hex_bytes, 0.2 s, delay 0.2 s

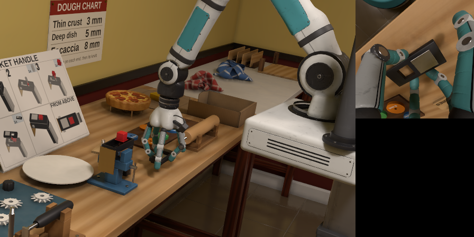R 36 591 1539, 0 100 0, -91 1 41, 41, tips 0 -30 147, 89 -29 145, 17 22 146, -17 22 146, -90 -29 145. Base. Camera 640, 4 29 95, 99 -14 0

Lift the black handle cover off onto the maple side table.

800800866800800800D6A800800800800800800800800800800800800800800800800800800
